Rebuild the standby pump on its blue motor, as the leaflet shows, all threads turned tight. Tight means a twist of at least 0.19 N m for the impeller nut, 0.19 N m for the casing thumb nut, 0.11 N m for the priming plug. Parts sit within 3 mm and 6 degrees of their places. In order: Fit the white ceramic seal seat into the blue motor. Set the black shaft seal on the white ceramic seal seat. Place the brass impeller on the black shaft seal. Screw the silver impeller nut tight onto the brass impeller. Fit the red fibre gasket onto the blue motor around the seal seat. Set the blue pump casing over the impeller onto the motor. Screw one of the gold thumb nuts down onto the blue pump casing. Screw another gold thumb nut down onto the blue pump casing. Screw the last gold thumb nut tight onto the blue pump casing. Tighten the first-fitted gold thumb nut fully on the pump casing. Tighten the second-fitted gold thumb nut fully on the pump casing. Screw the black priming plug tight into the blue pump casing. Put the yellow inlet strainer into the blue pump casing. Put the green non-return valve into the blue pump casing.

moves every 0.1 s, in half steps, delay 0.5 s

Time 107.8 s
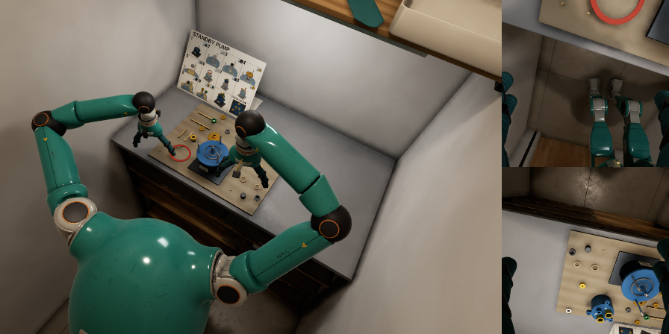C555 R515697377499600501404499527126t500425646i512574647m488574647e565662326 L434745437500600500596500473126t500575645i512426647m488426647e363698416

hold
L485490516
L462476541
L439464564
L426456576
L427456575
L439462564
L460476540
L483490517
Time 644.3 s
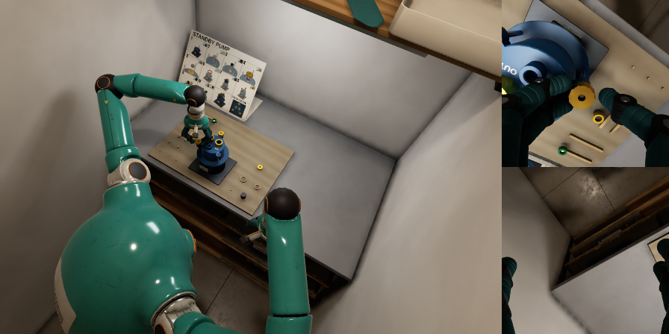C555 R532697323500600501451499587126t500425646i512574647m488574647e531662252 L475741445501600500400501496024t500521645i512479647m488480646e401692456

L502500501500378500500i500498500
L503500500500380500500t500501500m500502500
L503500500500380500500i500499500
L502500501500378500500m500501500
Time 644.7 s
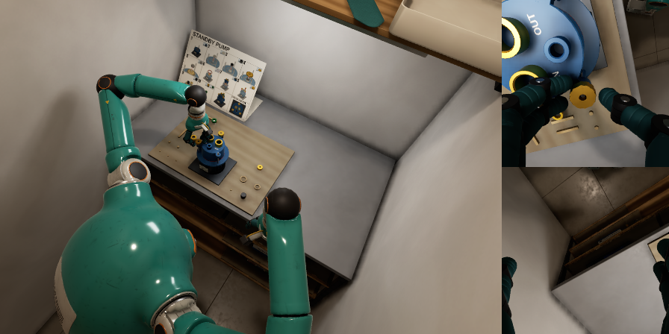C555 R532697323500600501451499587126t500425646i512574647m488574647e531662252 L475741445500600500438500422026t500521645i512481646m488475648e401692457

L502500501500378500500
L502500501500378500500
L502500501500380500500
L500500503500380500500
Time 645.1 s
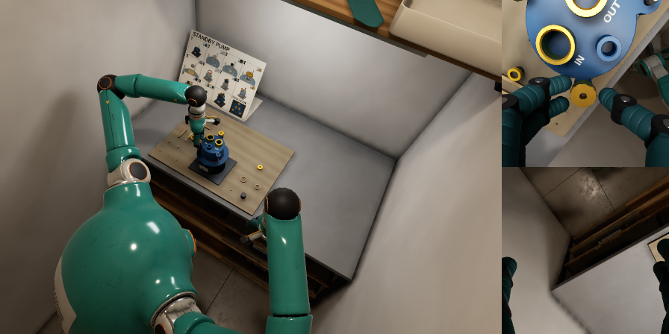C555 R532697323500600501451499587126t500425646i512574647m488574647e531662252 L476741445500600500522500402026t500522645i512479646m488478647e402693457

L500500503500378500500
L500500503500378500500
L499500502500380500500
L499500502500380500500
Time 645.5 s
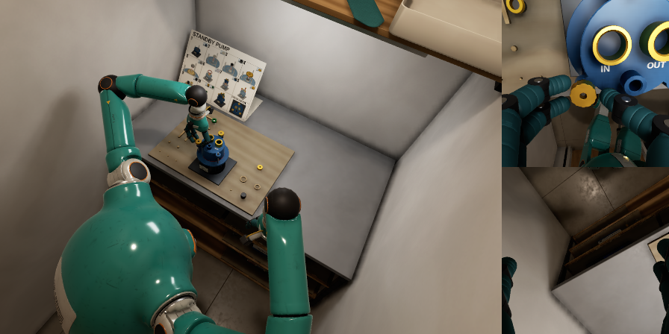C555 R532697323500600501451499587126t500425646i512574647m488574647e531662252 L476741445500600500585500447026t500522645i512479646m488478647e402693457

L499500502500378500500
L499500502500378500500
L497500500500378500500
L497500500500378500500
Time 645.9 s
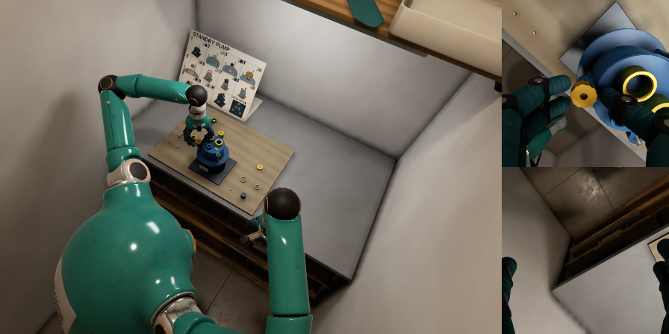C555 R532697323500600501451499587126t500425646i512574647m488574647e531662252 L476741445500600500590500543026t500522645i512479646m488478647e402693457

L498500499500380500500
L498500499500378500500
L498502499500378500500
L498504499500386500500t500497501i500503501m500505500
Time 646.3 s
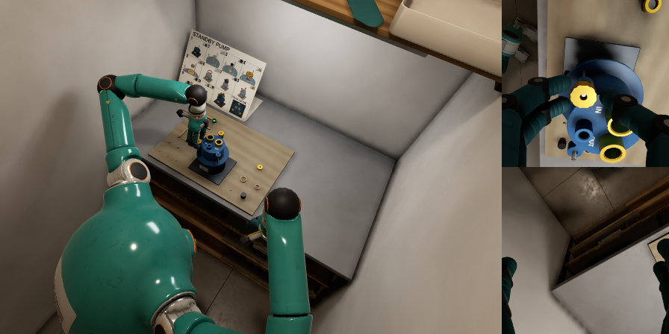C555 R532697323500600501451499587126t500425646i512574647m488574647e531662252 L475741446500600500523500597026t500522645i512479646m488478647e402693457

L498504499498428499500t500496501i500504501
Lt500496500i500505500m500506500
L500500500500496500500t500494500i500506500m500506500
Lt500494500i500506500m500501500
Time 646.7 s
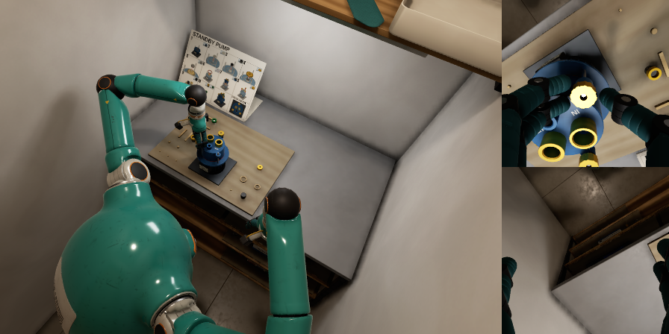C555 R532697323500600501451499587126t500425646i512574647m488574647e531662252 L475741446500600500438500578026t500522645i512479646m488478647e401692456

Lt500497499i500503499m500503499
L500500500t500493496i500506497m500507497
Lt500488494i500510495m500511495
L500500500500508500500t500487494m500511496
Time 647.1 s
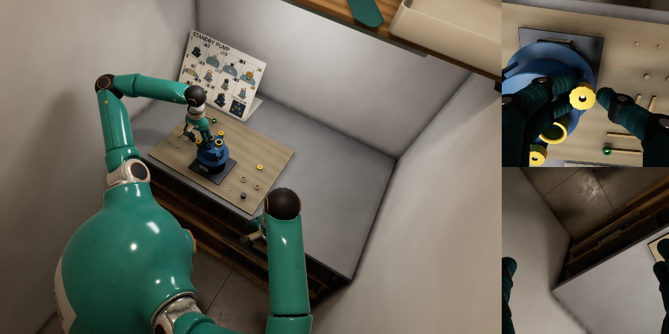C555 R532697323500600501451499587126t500425646i512574647m488574647e531662252 L475742445501600500411501545019t500519646i512482647m488482647e401692456

L500498500500550500500t500487495i500510496m500511496
L502498501500596500500
L502498501500616500500i500509497
L502498501500620500500
L503498500500622500500
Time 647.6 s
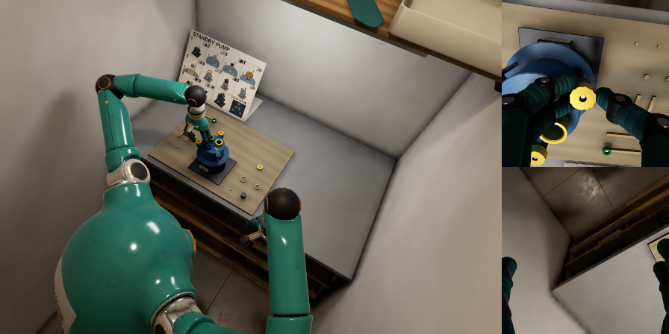C555 R532697323500600501451499587126t500425646i512574647m488574647e531662252 L475742445500600500411500546016t500517645i512484646m488484646e401692456

L503498500500622500500
L501498498500622500500
L501498498500620500500
L503498497500622500500e503498500
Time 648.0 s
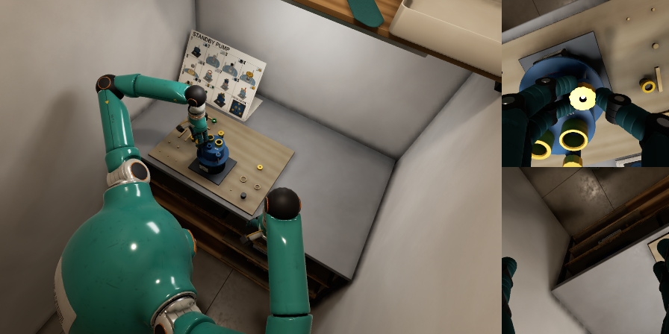C555 R532697323500600501451499587126t500425646i512574647m488574647e531662252 L475742446500600500460500591014t500516645i512485646m488485646e401692456

L503498497500622500500
L501498496501626498500
L500500497500624500500
L500498497500622500500
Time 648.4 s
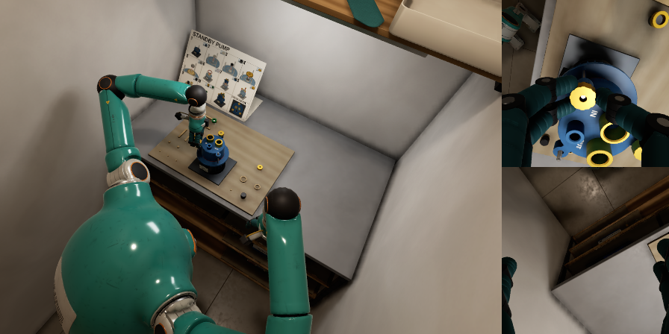C555 R532697323500600501451499587126t500425646i512574647m488574647e531662252 L476742446500600500546500589014t500516645i512485646m488485646e402693457

L500498497500622500500
L498500496500622500500
L497498497500622500500
L497498497500622500500
